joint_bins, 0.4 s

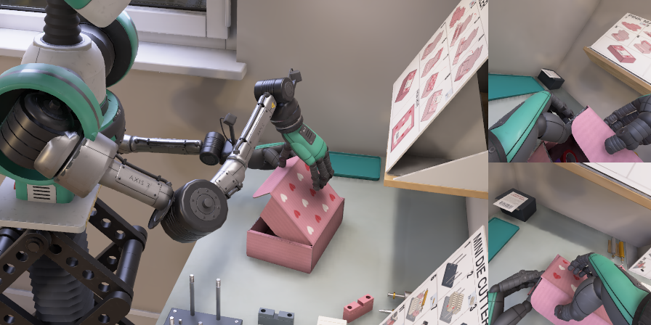R joints 58 0 -58 87 27 -98 84, 488 125 951, -17 31 -94, 93 -27 -26, 72, tips 15 3 124, 21 90 125, 4 90 125, -13 91 122, -27 93 108. L joints -16 19 -4 118 -5 -14 97, 496 186 910, 69 -68 -26, -72 -69 -11, 0, tips 18 -41 123, 21 -56 127, 4 -54 126, -12 -48 121, -28 -49 109. Torso joints 286. Base. Camera 369 -1211 1704, 0 88 -48, 100 2 2

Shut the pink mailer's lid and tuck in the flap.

124 130 123 135 121 127 134 191 128 128 128 128 128 128 128 128 128 128 128 128 128 128 128 128 128 128 128 128 128 128 0 127 142 134 129 117 133 128 125 130 128 128 128 128 128 128 128 128 128 128
